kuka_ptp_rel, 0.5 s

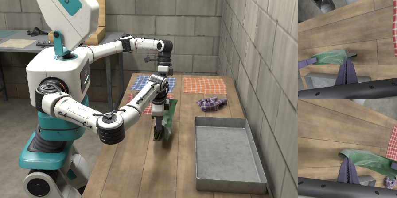R joints 83 39 -74 102 95 -83 68, 465 -81 135, 3 36 -93, 8 93 36, 2. L joints 96 40 -84 92 108 -85 48, 485 115 170, -4 -33 -94, 9 94 -33, 2. Torso joints 334. Base. Camera 432 -1441 876, -1 91 -41, 100 1 0

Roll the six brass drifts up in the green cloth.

R: PTP_REL {A1 -0.93, A2 2.22, A3 -0.16, A4 1.58, A5 -0.51, A6 -0.07, A7 -0.76}
R: GRIP(0.6)
L: PTP_REL {A1 -2.46, A2 -0.14, A3 -0.39, A4 1.52, A5 -1.40, A6 2.88, A7 0.78}
L: GRIP(0.0)
